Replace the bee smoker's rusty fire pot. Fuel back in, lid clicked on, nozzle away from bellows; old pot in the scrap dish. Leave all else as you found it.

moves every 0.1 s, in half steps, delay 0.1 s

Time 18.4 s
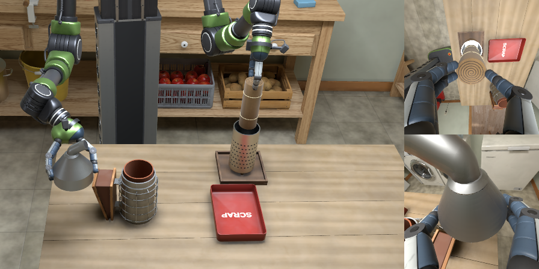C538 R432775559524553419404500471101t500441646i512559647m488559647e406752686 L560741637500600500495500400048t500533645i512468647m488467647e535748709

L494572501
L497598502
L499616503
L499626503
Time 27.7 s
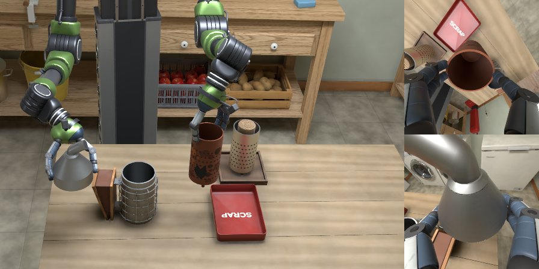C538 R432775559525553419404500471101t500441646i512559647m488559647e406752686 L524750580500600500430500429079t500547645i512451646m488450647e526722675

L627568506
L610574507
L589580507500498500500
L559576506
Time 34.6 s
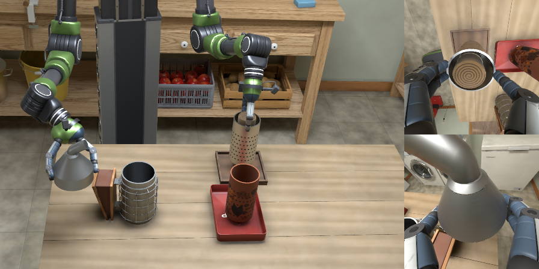C538 R433775559524553419404500471101t500441646i512559647m488559647e406752686 L559778637500600499494499400079t500548645i512452646m488452646e525755726

L437372458500516500500
L429376455501518502500
L421384450501520502500
L410398443501522502500
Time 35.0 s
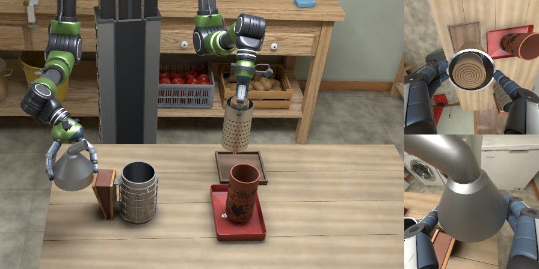C538 R432775559524553419404500471101t500441646i512559647m488559647e406752686 L549756629501600499485499401079t500548645i512452646m488452646e527751713

L402412436500526500500
L392430430500528500500
L384446425500530500500
L381462423500530500500
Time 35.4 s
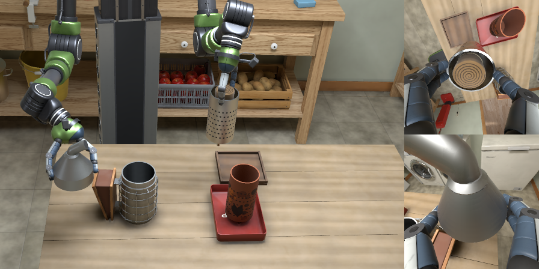C538 R433775559524553419404500471101t500441646i512559647m488559647e406752686 L535742619501600500472500404079t500548645i512452646m488452646e525744699

L380474421498530501500
L380486421498530501500
L379492419498532501500
L377498420498532501500
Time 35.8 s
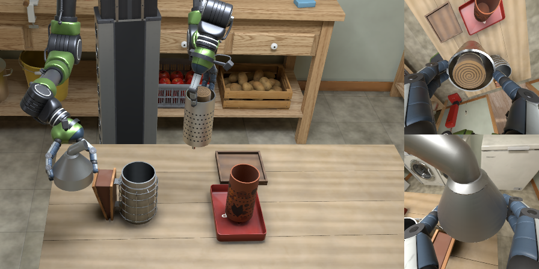C538 R432775559524553419404500471101t500441646i512559647m488559647e406752686 L516737606501600500457501410079t500548645i512452646m488452646e519737688

L377502420498532501500
L378504422498530501500
L380504421498530501500
L383506424498530501500
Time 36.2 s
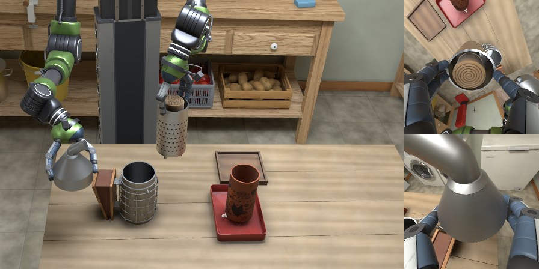C538 R432775559524553419404500471101t500441646i512559647m488559647e406752686 L499738595501600500443501418079t500548645i512452646m488452646e510729680

L394512431498528501500
L421522450498522501500
L451530470
L477526488
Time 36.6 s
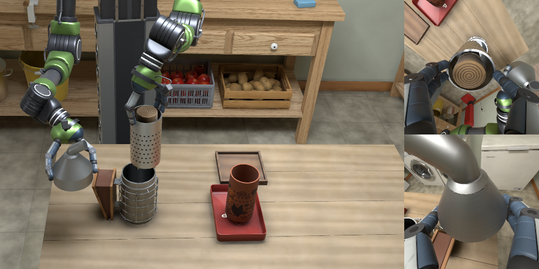C538 R432775559524553419404500471101t500441646i512559647m488559647e406752686 L479740581501600501430501429079t500548645i512452646m488452646e503719672

hold
L500504500
hold
L502498503498500501500
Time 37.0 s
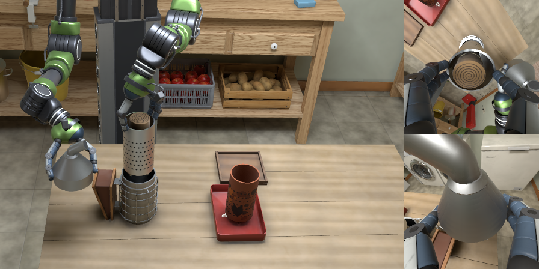C538 R432775559524553419404500471101t500441646i512559647m488559647e406752686 L476744579501600500428500430079t500548645i512452646m488452646e502718672

hold
hold
hold
hold
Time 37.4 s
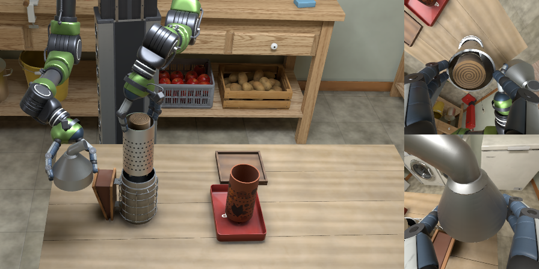C538 R432775559524553419404500471101t500441646i512559647m488559647e406752686 L476744579500600499428500430079t500548645i512452646m488452646e502718672

hold
L505496504
L505496504
hold
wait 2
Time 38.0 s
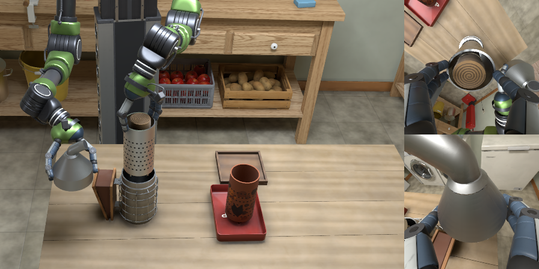C538 R432775559524553419404500471101t500441646i512559647m488559647e406752686 L476744579500600499428500430079t500548645i512452646m488452646e502719672

L502508503
L502518503502500499500
L502528503
L502532503
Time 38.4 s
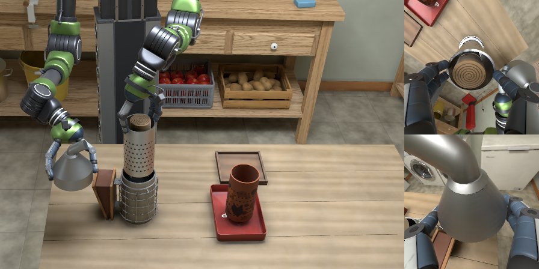C538 R432775559524553419404500471101t500441646i512559647m488559647e406752686 L476745579500600500428500430079t500548645i512452646m488452646e502719672

L502532503
L502528503
L502518503
L502508503
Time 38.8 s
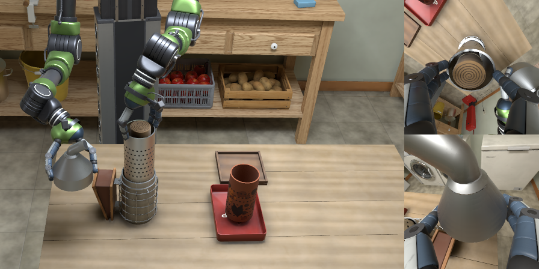C538 R432775559524553419404500471101t500441646i512559647m488559647e406752686 L476750579501600500428501430079t500548645i512452646m488452646e502720673

hold
hold
hold
L502518503
L502544503
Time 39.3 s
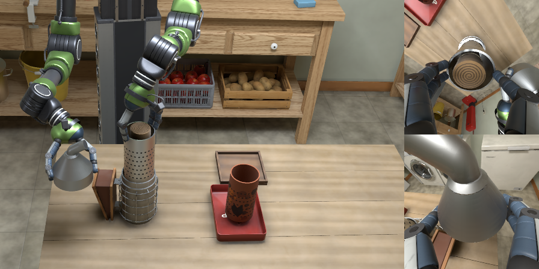C538 R432775559524553419404500471101t500441646i512559647m488559647e406752686 L476752579501600500428501430079t500548645i512452646m488452646e502720674

L500582504
L502610503
L501630506
L503632505
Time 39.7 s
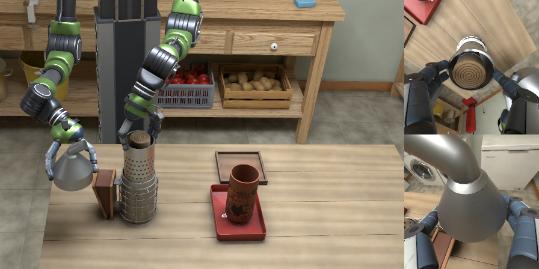C538 R432775559524553419404500471101t500441646i512559647m488559647e406752686 L476762579501600501428501430079t500548645i512452646m488452646e502723675

L503612505
L503586505
L502560503
L502542503
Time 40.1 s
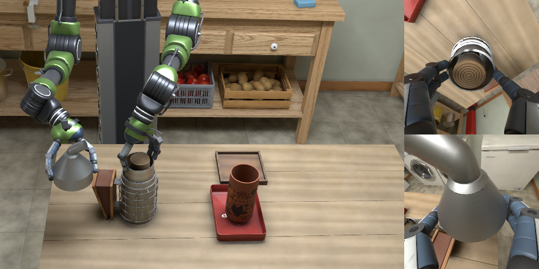C538 R432775559524553419404500471101t500441646i512559647m488559647e406752686 L476781579501600501428501430079t500548645i512452646m488452646e503725677

L500524504
hold
L500502504
hold
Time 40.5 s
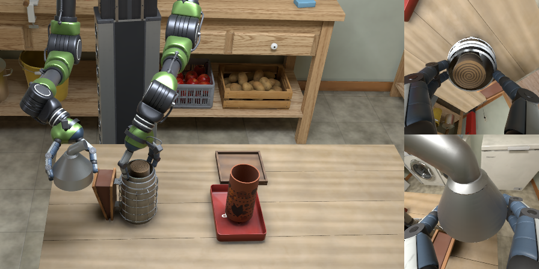C538 R432775559524553419404500471101t500441646i512559647m488559647e406752686 L476787579501600500428501430079t500548645i512452646m488452646e503725677

hold
L502498503t500477498i500519499m500519499
L502492503t500492500i500506500m500506500
L502474503t500501500i500499500m500499500
L503450505t500502500i500498500m500498500
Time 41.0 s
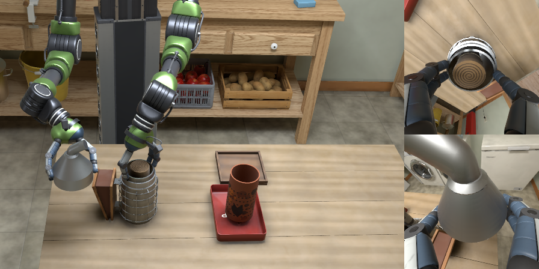C538 R432775559524553419404500471101t500441646i512559647m488559647e406752686 L476787579501600500428501430080t500548645i512451646m488451647e503725677

L508422507497502499500t500503500i500497500m500497500
L516408512494506497500t500504500i500496500m500496500
L531420522484512493500t500512500i500489500m500489500
L546442532475518489500t500513500i500489500m500489500
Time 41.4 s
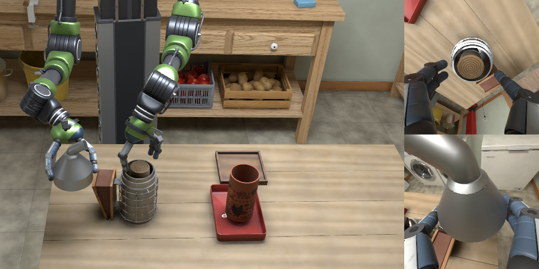C538 R432775559525553419404500471101t500441646i512559647m488559647e406752686 L477778579501600499428500431086t500552645i512448647m488448647e503726678

L558466541469522485500
R505496504 L565482546465526483500t500504500
R521494513 L569490548464528481500
R543492524 L569494548463528479500
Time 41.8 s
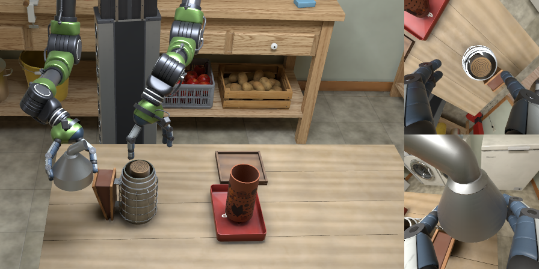C538 R432775559525553419404500471101t500441646i512559647m488559647e406752686 L485770584507598483420495440109t500564645i512438647m488438647e506736688

R577490539501500502500 L570496547463528479500
R605488551 L570496547461528480500
R622486562 L573496548461528480500
R631484566 L571496549461526480500
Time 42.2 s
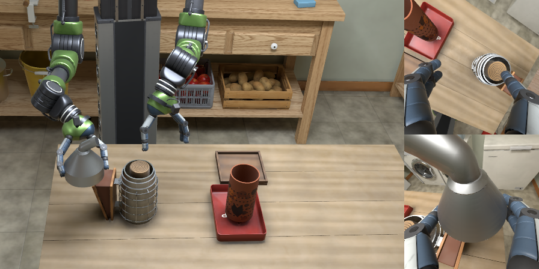C538 R442774563524554419404500471101t500441646i512559647m488559647e409754690 L495770590513592462411494454109t500564645i512438647m488438647e511746702

R635484568 L570496547461526480500
R632486568500498500500 L570498546461526480500
R618498562 L569498544462528482500
R599510552 L568498542465526483500
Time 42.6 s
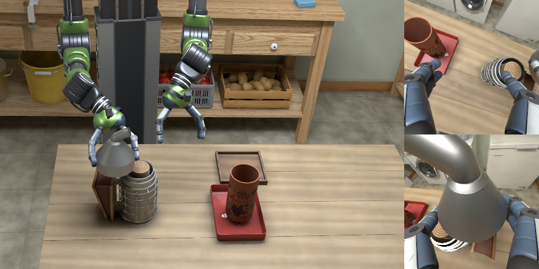C538 R463772573524554419404499472101t500441646i512559647m488559647e413756697 L507769597515580442405495469109t500564645i512438647m488438647e515753717

R566528536 L556498535469522485500
R540538521500500500500 L544498528477516488500
R518534511 L526498517484510493500
R506522506
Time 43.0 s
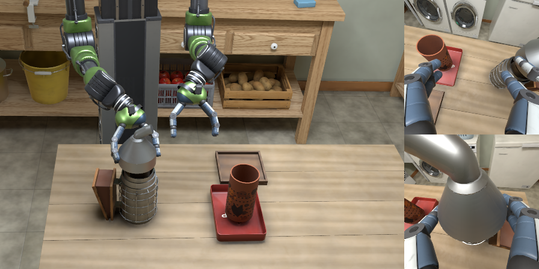C538 R475775580524554419404499471101t500441646i512559647m488559647e415756701 L516769602512567427402499482109t500564645i512438647m488437647e517757729

L503498505
L499498503499500498500
hold
L499498503
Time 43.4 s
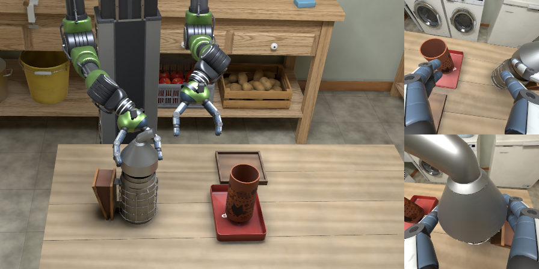C538 R476778580524554419404499471101t500441646i512559647m488559647e415756701 L518768603512564424401500484109t500564645i512438647m488437647e517757731

hold
hold
L497500502
R497498502
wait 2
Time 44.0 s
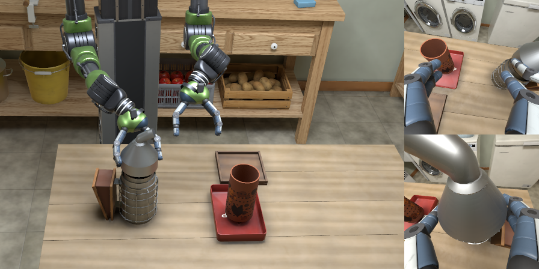C538 R476779580524554419404499471101t500441646i512559647m488559647e415756701 L518768603512564424401500484109t500564645i512438647m488437647e517757731

hold
hold
R499514503501500502500
R499530503
R499544503
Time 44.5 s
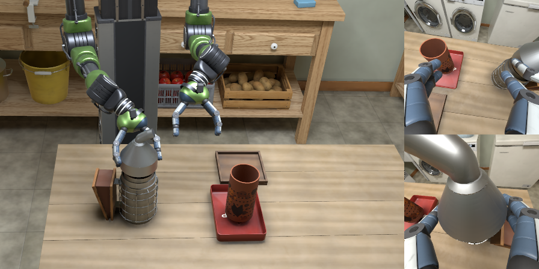C538 R476779580524554419404499471101t500441646i512559647m488559647e415756701 L517769603512564424401500484109t500564645i512438647m488437647e517757731

R499548503
R499548503
R499544503
R499540503
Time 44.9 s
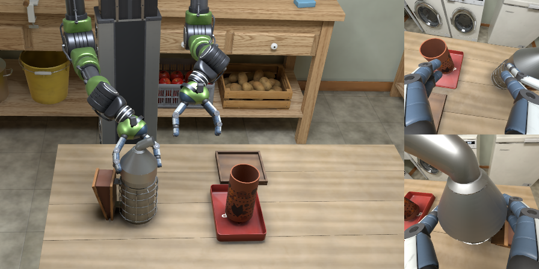C538 R476785580524555420404499471101t500441646i512559647m488559647e415756701 L517769603512564424401500484109t500564645i512438647m488437647e517757731

R499538503
R499526503
hold
hold
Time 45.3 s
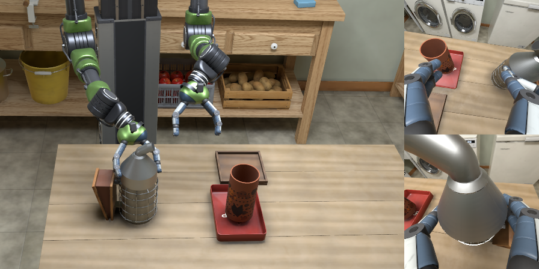C538 R476791580524554419404499471101t500441646i512559647m488559647e415756701 L517768604512564424401500484109t500564645i512438647m488437647e517757731

hold
R499510503
R499504503
R499496503
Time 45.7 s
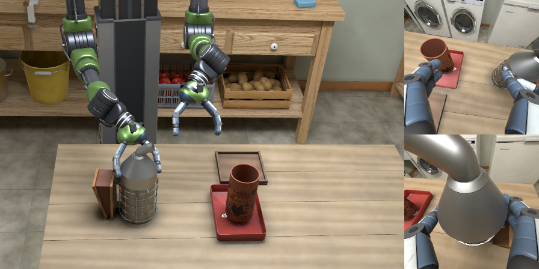C538 R476791580524554419404499471101t500441645i512559647m488559647e415756701 L517768604512564424401500484109t500564645i512438647m488437647e517757730

R499492503
R499490503
hold
hold
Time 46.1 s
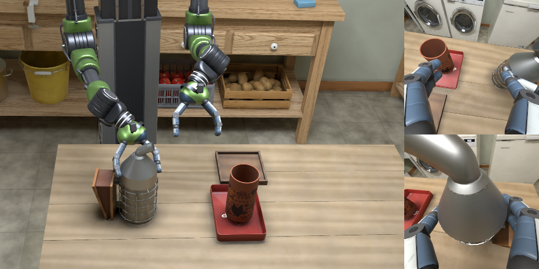C538 R476791580524555420404499471101t500441646i512559647m488559647e415756701 L517769603512564424401500484109t500564645i512438647m488437647e517757730

hold
R499496503t500521501i500481501m500480501
Rt500507501i500494501m500493501
R497492511t500499500i500501500m500501500
R494486522t500498500i500502500m500502500 L499498503
R488476536t500497500i500503500m500503500
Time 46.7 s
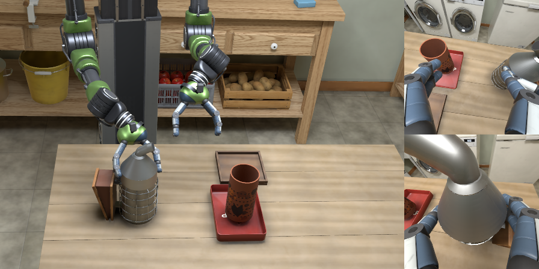C538 R476791580524555420404499471103t500439645i512560647m488560647e415756701 L517768603512564424401500484109t500564645i512438647m488437647e517757731

R486468552t500497500i500504500m500504500
R479458569t500487500i500510500m500510500
R477446584t500491501i500510500m500510500
R473440594t500492500i500508500m500509500
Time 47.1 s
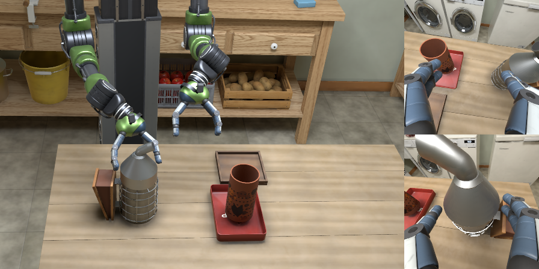C538 R474786587524555420404499471115t500433645i512566647m488565647e413758708 L517768603512564424401500484109t500564645i512438647m488437647e517757731

R473438594
R476446580i500501500
R483458560
R489474538
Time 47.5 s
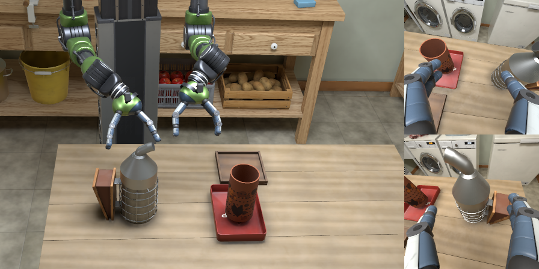C538 R470777601524555420404499471126t500425645i512574647m488574647e408759720 L517768603512564424401500484109t500564645i512438647m488437647e517757731

hold
hold
hold
hold
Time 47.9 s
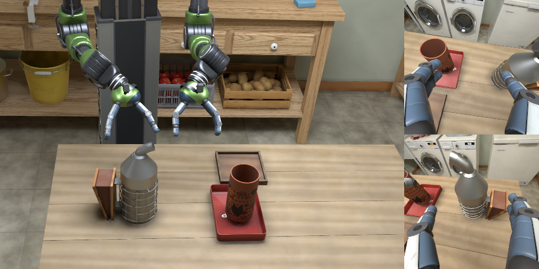C538 R468774606524555420404499471126t500425645i512574647m488574647e406759724 L517768603512564424401500484109t500564645i512438647m488437647e517757730

hold
hold
hold
hold
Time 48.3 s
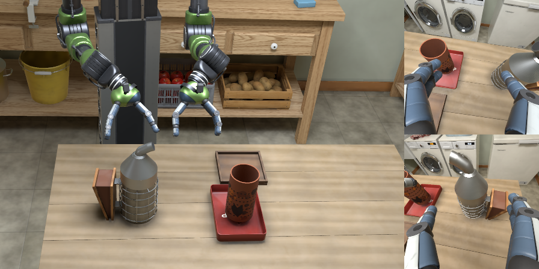C538 R468774606524555420404499471126t500425645i512574647m488574647e406759724 L517768603512564424401500484109t500564645i512438647m488437647e517757730

hold
hold
hold
hold
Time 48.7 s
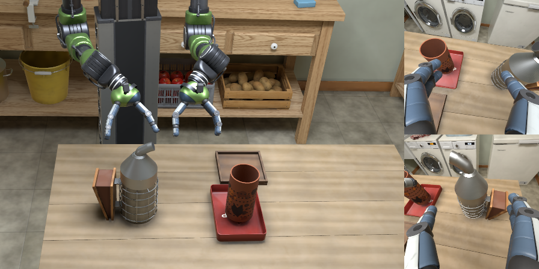C538 R468774606524555420404499471126t500425645i512574647m488574647e406759724 L517768603512564424401500484109t500564645i512438647m488437647e517757730

done
